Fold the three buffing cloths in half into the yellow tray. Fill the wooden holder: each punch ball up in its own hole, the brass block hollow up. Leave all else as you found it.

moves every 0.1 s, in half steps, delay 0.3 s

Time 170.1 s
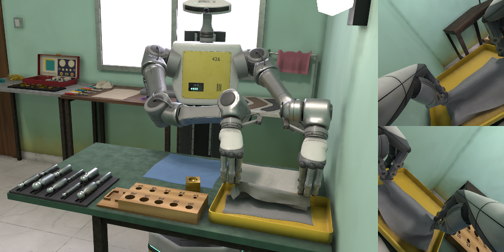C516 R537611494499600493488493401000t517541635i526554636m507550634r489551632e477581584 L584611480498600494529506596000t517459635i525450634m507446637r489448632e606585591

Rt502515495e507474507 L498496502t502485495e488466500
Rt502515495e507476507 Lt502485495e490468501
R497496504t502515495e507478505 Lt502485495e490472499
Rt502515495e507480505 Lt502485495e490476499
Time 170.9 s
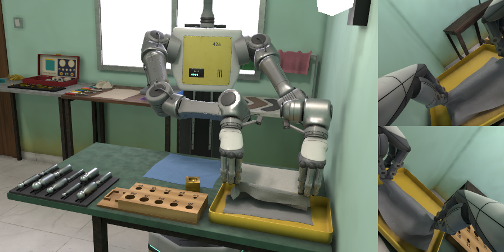C516 R537611494499600493488493401000t517541635i526554636m507550634r489551632e478572587 L584611480498600493529507596000t517459635i525450634m507446637r489448632e604575594

Rt502515495 Lt502485495
Rt502515495 Lt502485495
Rt502515495 Lt502485495
Rt502515495 Lt502485495
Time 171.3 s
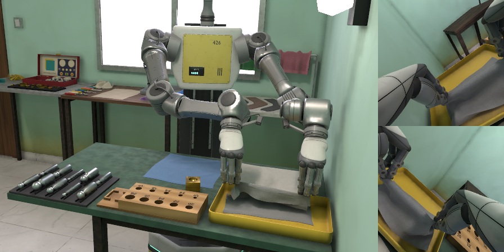C516 R537611494499600493488493401000t517541635i526554636m507550634r489551632e479571588 L584611481498600493529507596000t517459635i525450634m507446637r489448632e604574594

Rt502515495 Lt502485495
Rt502515495 Lt502485495
Rt502515495 Lt502485495e483498492
Rt502515495 Lt502485495e467504491
Rt502515495 Lt502485495e457506492
Rt502515495 Lt502485495e451504491
Rt502515495 Lt502485495e459500490
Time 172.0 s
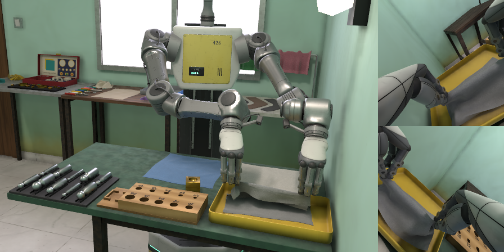C516 R537611494499600493488493401000t517541635i526554636m507550634r489551632e478571588 L584611481498600493529507596000t517459635i525450634m507446637r489448632e603575594

Rt502515495 Lt502485495
Rt502515495 Lt502485495
Rt502515495 Lt502485495
Rt502515495 Lt502485495
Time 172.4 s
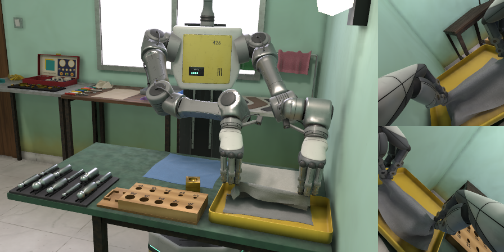C516 R537611494499600493488493401000t517541635i526554636m507550634r489551632e478571588 L584611481497600493529507595000t517459635i525451634m507446637r489448632e595577594

Rt502515495 Lt502485495
Rt502515495 Lt502485495
Rt502515495 Lt502485495
Rt502515495 Lt502485495
Rt502515495 Lt502485495
R497494504t502515495 L499494504t502485495
R499490506t502515495 L499492506t502485495
R499486510498502500500t502515495 L501488510498500500500t502485495
R500484514496502501500t502515495 L502484512496500501500t502485495
R500480516494502501500t502515495 L504480515496500501500t502485495
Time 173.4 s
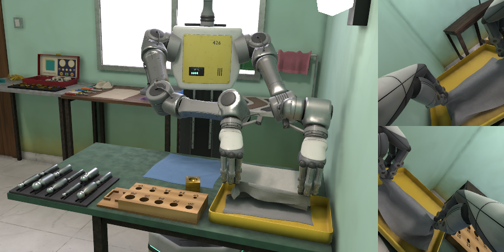C516 R537611494499600493488493401000t517541635i526554636m507550634r489551632e478571588 L584611481498600493529507596000t517459635i525451634m507446637r489448632e595577594

R499478518494504501500t502515495 L503476519494500501500t502485495
R501476520494504501500t502515495 L505474521494500501500t502485495
R503476523494502501500t502515495 L507474525494500501500t502485495
R503476525494502501500t502515495 L507474525492502503500t502485495
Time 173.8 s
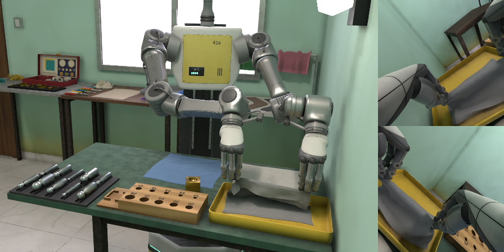C516 R537608496498600490487490401000t517541635i526554636m507550634r489551632e477572588 L585608482497600491529509595000t517459635i525451634m507446637r489448632e596580596

R502476527492502501500t502515495 L506476527492502503500t502485495
R504476527492500501500t502515495 L506476527492500503500t502485495
R504478527490500503500t502515495 L506476527492500503500t502485495
R504478527490500503500t502515495 L506480529492500503500t502485495
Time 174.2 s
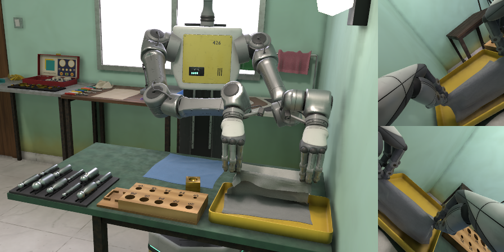C516 R538604499498599486485486402000t517541635i526554636m507550634r489551632e476574589 L586604486496599487528514595000t517459635i525450634m507446637r489448632e599585600

R504480527490500501500t502515495 L508480529490500503500t502485495
R504484527492500501500t502514495 L510484532490500503500t502485495
R506490529492500503500t502514495 L509488534492500503500t502485495
R508498529492500503500t502514495 L507496533494500503500t502485495
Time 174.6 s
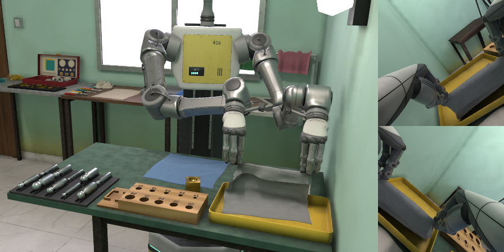C516 R539599505496598478485478404000t517541635i526554636m507550634r489551632e474576590 L587599491494598479529522593000t517459635i525450634m507446637r489448632e601590605

R506504529494500501500t502515496e495510505 L508504531494500503500t502485495
R503510525496500499500t502515496 L507512525t502485495
R502514516498500500500t502515496 L503514519t502485495
R499516508t502514495 L501516510498500500500t502485495
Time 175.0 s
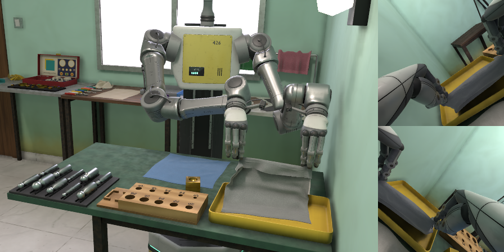C516 R541597510495596472485472405000t517541635i526553635m507550634r489551632e473579592 L589597498492596473528528592000t517459635i525450634m507446637r489448632e604596611

R498514502t502514495 L500514502t502485495
R496512499t502514495 L498512498t502485495
R496508499t502514495 L496508497t502485495
R498502500498500500500t502514495 Lt502485495
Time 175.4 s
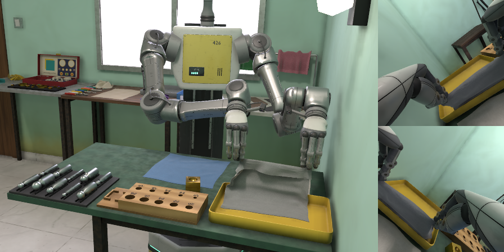C516 R542600513495595470485470406000t517541635i526554636m507550635r489551632e472581593 L590600501491595471528531591000t517459635i525450634m507446637r489448632e604600616

R498498502t502514495 Lt502485495
Rt502514495 Lt502485495
Rt502515495 Lt502485495
R498498502t502515496 Lt502485495
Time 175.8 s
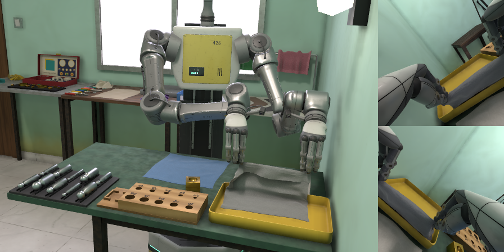C516 R542602513495595470485469406000t517541635i526554636m507550634r489551632e472582594 L590602500491595470528531591000t517459635i525450634m507446637r489448632e604600616

Rt502515496 Lt502485495
Rt502514495 Lt502485495
Rt502514495 Lt502485495
Rt502514495 Lt502485495
Rt502514495 Lt502485495
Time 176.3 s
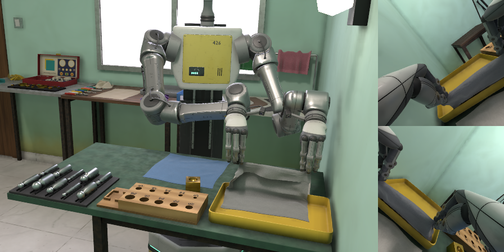C516 R542602513495595469485469406000t517542635i526554636m507550634r489551632e472582594 L590602500491595470528531591000t517459635i525450634m507446637r489448632e604600616

Rt502514495 Lt502485495
Rt502514495 Lt502485495
Rt502514495 Lt502485495
Rt502514496 Lt502485495
Rt502514496 Lt502485495
Rt502514496 Lt502485495
Rt502514495 Lt502485495
Rt502514495 Lt502485495
Rt502514495 Lt502485495
Rt502514495 Lt502485495
Rt502514496 Lt502485495
Rt502514496 Lt502485495
Rt502514496 Lt502485495
Rt502514495 Lt502485495
Rt502514495 Lt502485495
Rt502514495 Lt502485495
Rt502514495 Lt502485495
Rt502514495 Lt502485495
Rt502514496 Lt502485495
Rt502514496 Lt502485495
Rt502514496 Lt502485495
Rt502514495 Lt502485495
Rt502514495 Lt502485495
Rt502514495 Lt502485495
Rt502514495 Lt502485495
Rt502514495 Lt502485495
Rt502514496 Lt502485495
Rt502514496 Lt502485495
Rt502514496 Lt502485495
Rt502514495 Lt502485495
Rt502514495 Lt502485495
Rt502514495 Lt502485495
Rt502514495 Lt502485495
